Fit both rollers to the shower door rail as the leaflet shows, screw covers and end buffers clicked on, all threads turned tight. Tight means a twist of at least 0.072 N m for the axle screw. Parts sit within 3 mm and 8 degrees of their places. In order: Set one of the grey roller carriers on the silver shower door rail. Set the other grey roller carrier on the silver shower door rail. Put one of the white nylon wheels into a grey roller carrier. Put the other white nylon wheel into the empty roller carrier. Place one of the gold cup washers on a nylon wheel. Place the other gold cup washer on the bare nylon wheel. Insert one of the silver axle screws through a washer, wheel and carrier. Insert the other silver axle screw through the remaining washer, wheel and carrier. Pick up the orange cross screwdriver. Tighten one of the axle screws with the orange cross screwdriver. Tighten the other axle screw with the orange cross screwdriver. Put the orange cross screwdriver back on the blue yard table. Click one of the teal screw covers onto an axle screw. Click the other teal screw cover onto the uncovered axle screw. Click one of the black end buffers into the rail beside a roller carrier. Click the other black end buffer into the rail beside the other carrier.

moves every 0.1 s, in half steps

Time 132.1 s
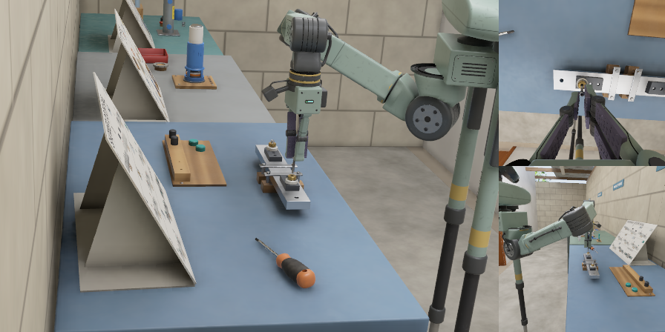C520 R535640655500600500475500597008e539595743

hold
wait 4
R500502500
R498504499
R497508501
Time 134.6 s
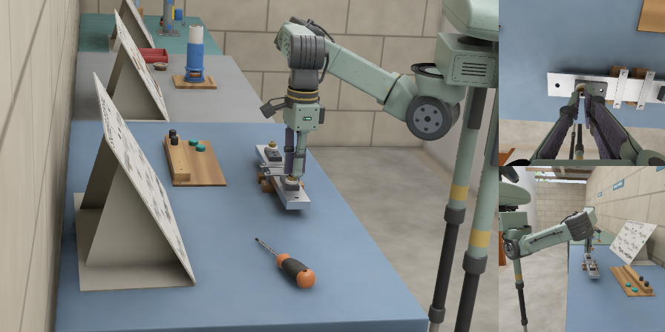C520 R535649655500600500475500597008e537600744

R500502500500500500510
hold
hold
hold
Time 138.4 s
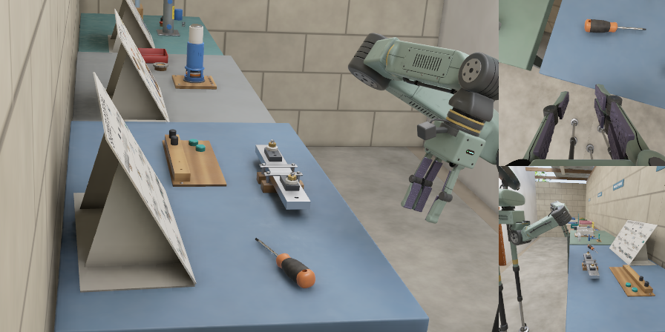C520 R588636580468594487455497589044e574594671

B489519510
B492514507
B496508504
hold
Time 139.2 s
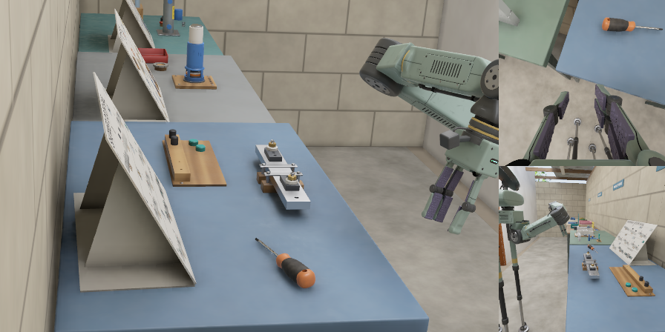C520 R594636572469594486453498588044e578594662

E495499
E477493
E448484
E413473
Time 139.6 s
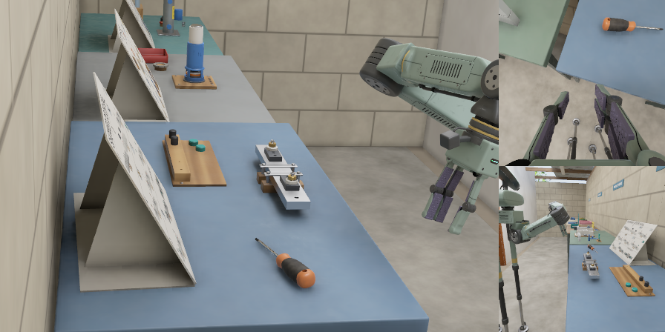C520 R594636572469594486453498588044e578594662

E383464
E361457
E351454
E355456
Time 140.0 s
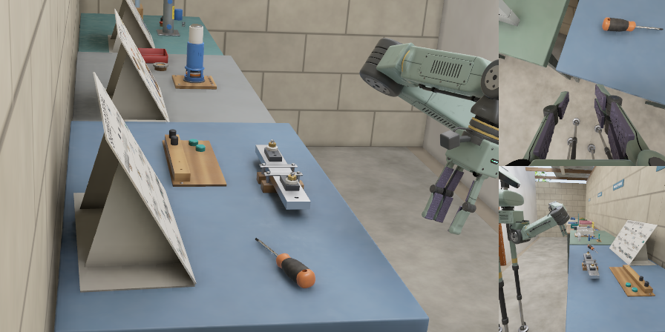C520 R594636572469594486453498588044e578594662

E372461
E398469
E434480
hold
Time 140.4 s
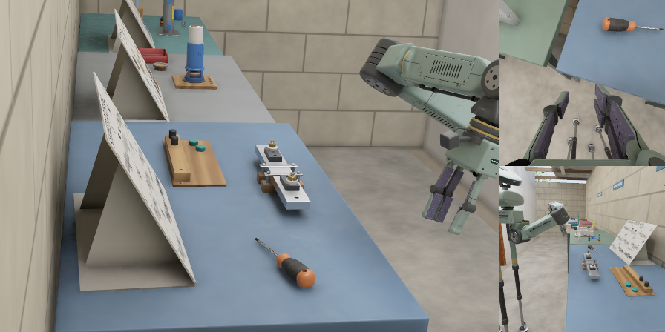C520 R594636572469594486453498588044e578594662

hold
hold
hold
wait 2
R488504498504510500503
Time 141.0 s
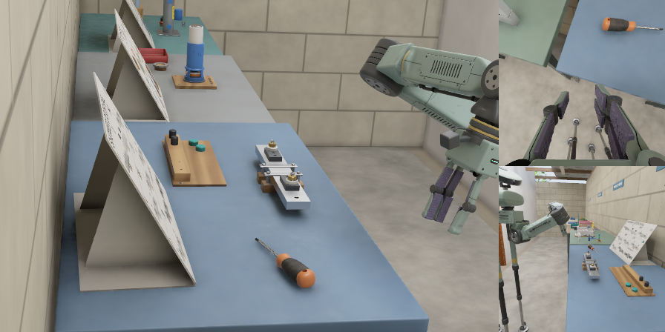C520 R594636572469594486453498588044e578594662

R474508496508520499503
R458512494513530501500
R448514494516540502500
R443514493518544506500e501482445
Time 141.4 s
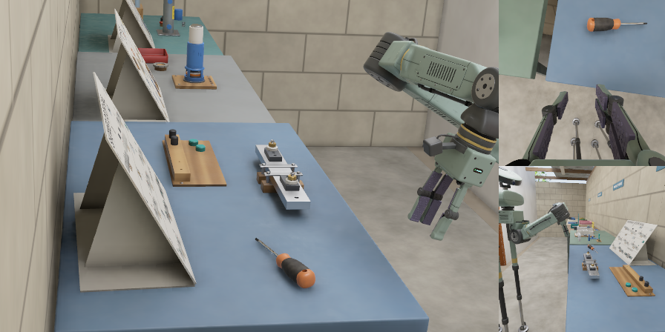C520 R587639571467595501473489596047e579589656

R438516491518548508500e489504433
R438518491520546511500e490506430
R438518491520546516500e498496432
R440516492518546518500
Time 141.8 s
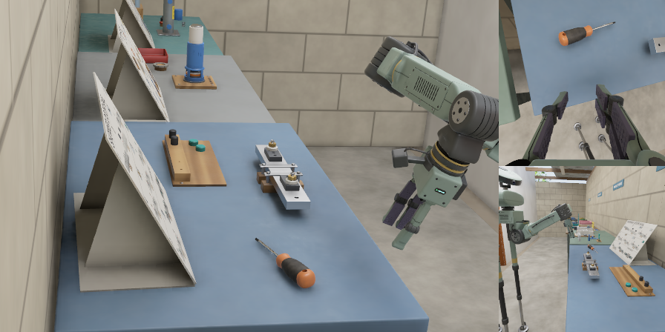C520 R573643569466590527508475596047e578589642

R440516490517544521500
R440516490518542523500
R437518489519542525500
R438518491519540529500e518498423
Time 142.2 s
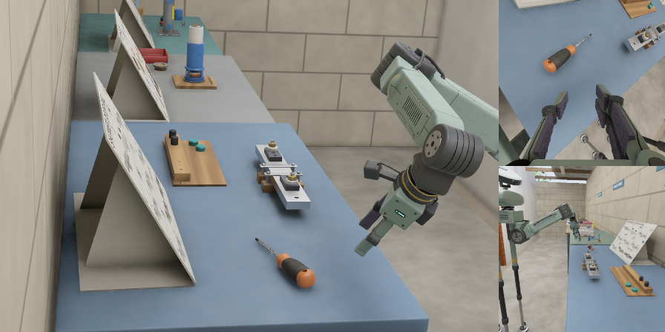C520 R560646567465579550542466584047e579590627

R438518491519538531500e529488419
R437514489518536534500e533492413
R439514489516532534500e531504413
R442514492516528534500e531512418
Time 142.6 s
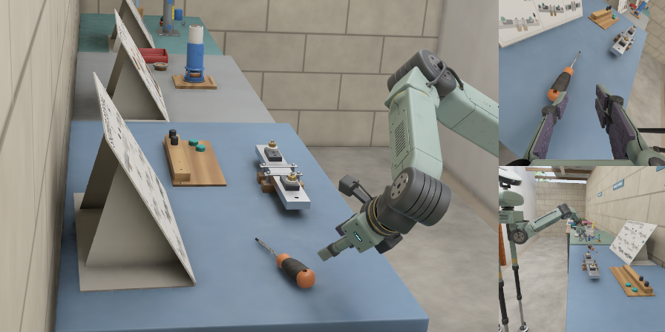C520 R547649565465563569570469564047e585589609

R449514493516524532500e529520423
R458512492512520530500e524524434
R466510492510514524500e521524446
R474508496508508518500e514520462
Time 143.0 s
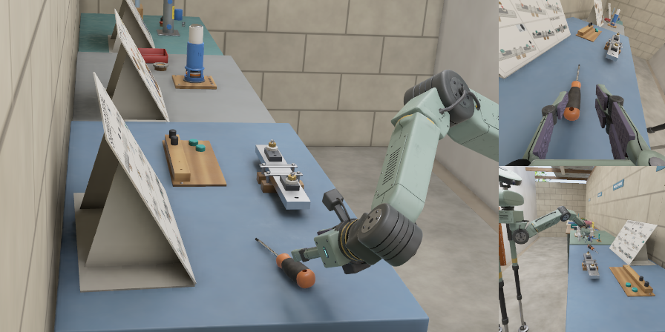C520 R538652564466549580585479549047e590594595

R483504496505504513500e508516477
R493502499e504506488
R497502499501500502500
hold
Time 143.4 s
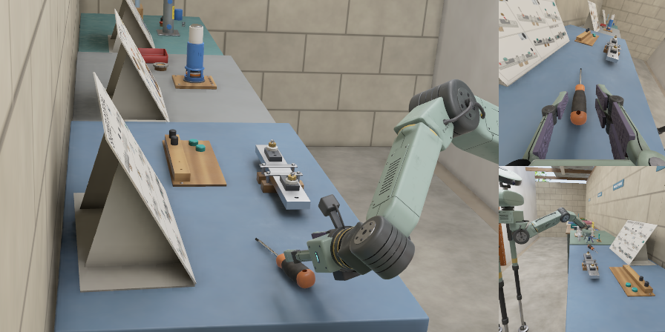C520 R536652563465545582587483546047e592596591

hold
hold
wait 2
R494510516
R487522531501502497500e478506526
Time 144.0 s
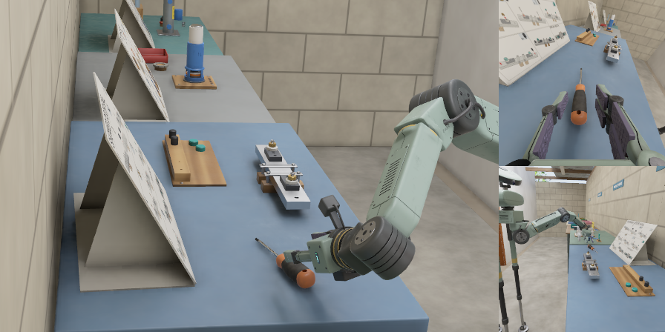C520 R535653564465545582587483546047e591596592

R486526534e475512528
R489528526501502497500e477516523
R494528516e482518514
R496530510
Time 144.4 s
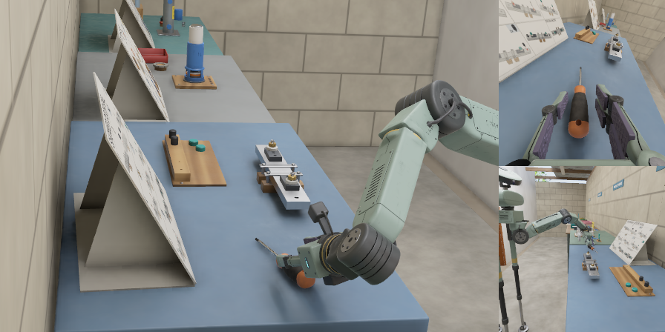C520 R533659570467545583587481545047e586599597

R496528506
R499524503
R500516500
hold
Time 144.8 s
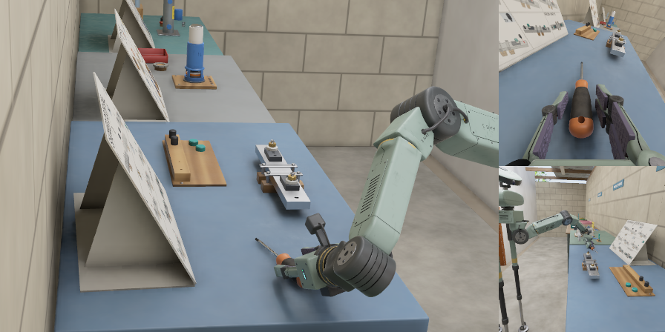C520 R533664571467544583587481545047e585602597

hold
hold
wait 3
R500500500500500500460
R500500500500500500460
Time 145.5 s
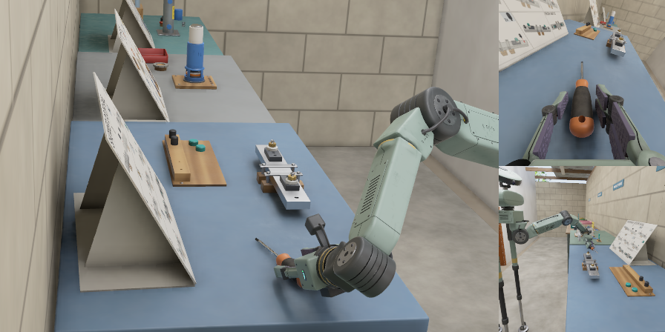C520 R533664571467545583587481545047e585602597

R500500500500500500460
R500500500500500500460
R500500500500500500464
hold
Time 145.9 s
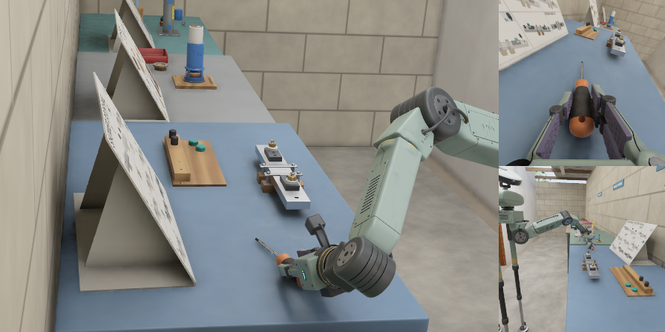C520 R533664571467545583587481545031e585602597

hold
hold
R501490502499500498500
R502472506497498499500
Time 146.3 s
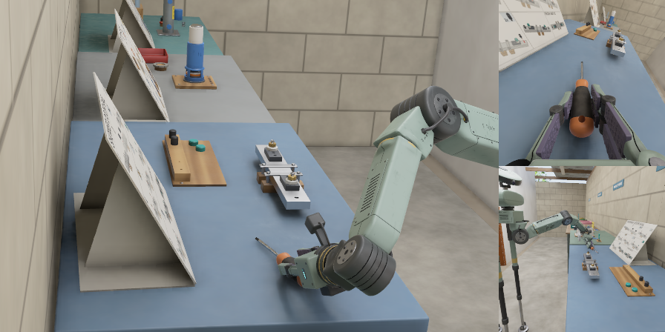C520 R533662571467545583587481545031e585601597

R508454518494490496500e492458549
R516446539492480490500e490434584
R523446560488472488500e487426620
R529448575488464488500e478446656
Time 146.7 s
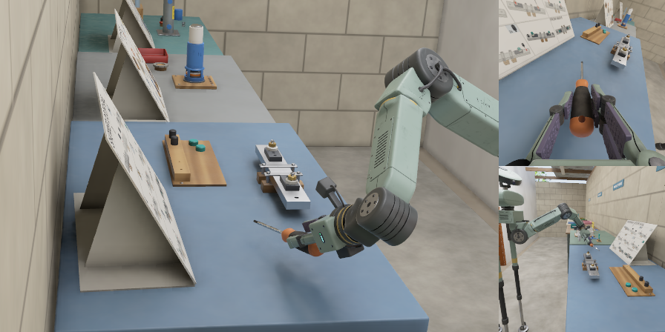C520 R537651580456553572576480561030e583588614

R531452589486458488500e478470682
R530458598489454489500e495484691
R530462609495450489500e518488694
R532468612505446485500e531508693
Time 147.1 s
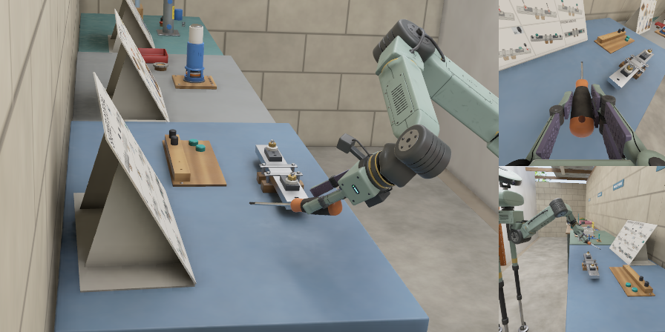C520 R543643601438562549547479586030e583583654

R530470613515442479500e548522688
R526470615526436474500e561542683
R523464612536434472500e579542664
R517460603543434469500e595530640
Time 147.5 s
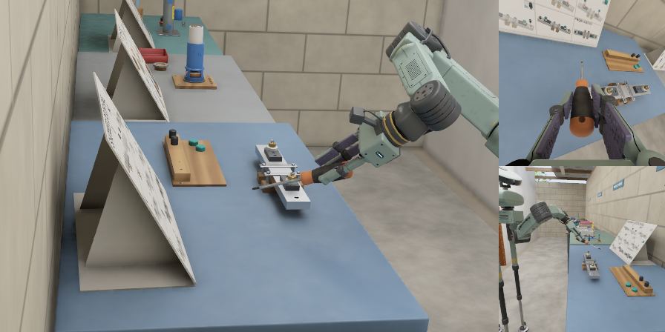C520 R549636624432566530498457590030e596590692

R511456593549432467500e598522611
R506452586553430465500e593522589
R497450577553430465500e576518562
R490448565554430464500e553512539
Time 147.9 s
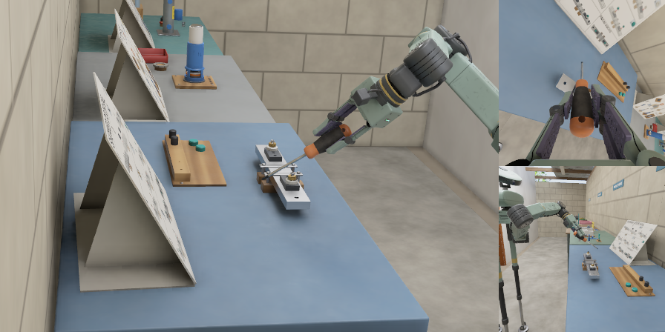C520 R549625642436574522445436554030e615595712

R484446556556428462500
R482448544552428463500
R476452536550426464500
R473454529550422464500
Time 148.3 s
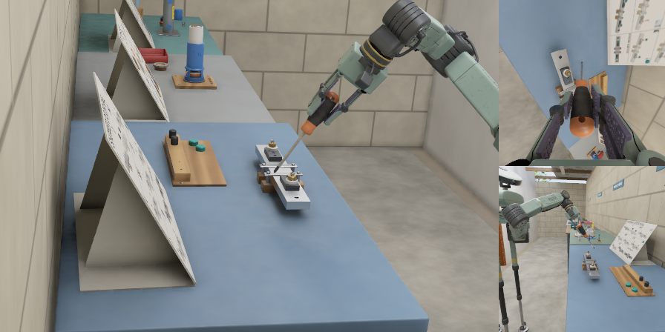C520 R546616650445581520417444500030e619594714

R472462520546424466500e490476480
R473468513542426470500e485478480
R475476508534434473500
R480486504528444478500
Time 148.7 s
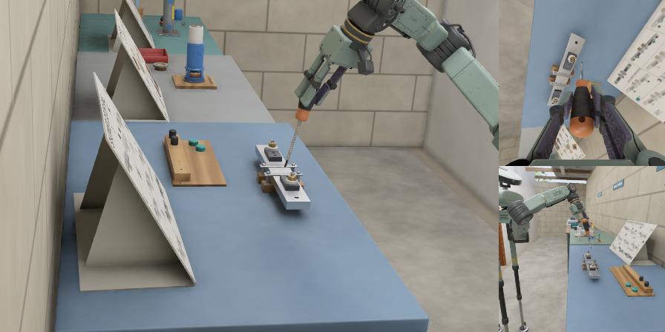C520 R539608654456588518425475439030e616591710

R485492500523454482500
R489494500519460483500
R490496498515464485500
R492502497512466488500
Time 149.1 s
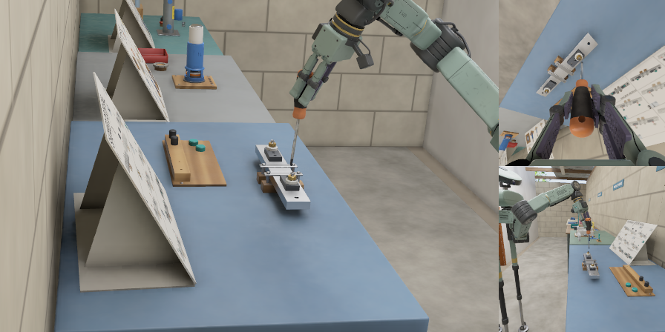C520 R537607653462591518444493417030e612590707

R495506498511472491500
R496510500508480492500
R497512499504488494500
hold
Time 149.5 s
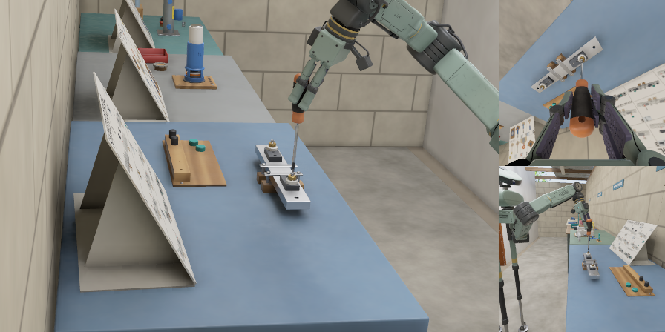C520 R536610653464592517456500410030e610591707

R500502500502498499500
R500498500
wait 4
R500500500
R499504498
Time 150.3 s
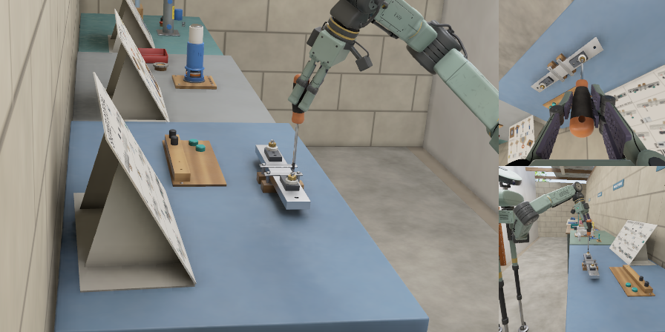C520 R536610653464592518456500410030e610591706

R497508499
R498510501
R500508500
R500508500
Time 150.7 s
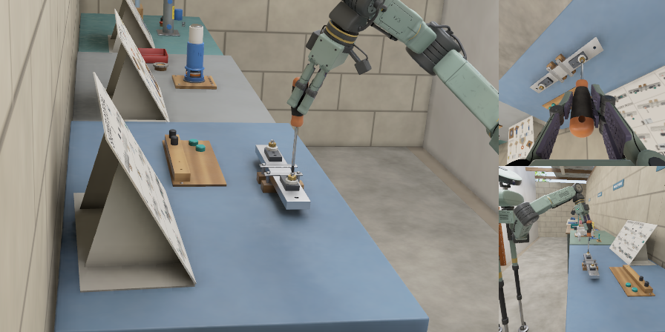C520 R536611653464592518456500410030e609592707

R500508500
R500508500
R498500501
hold
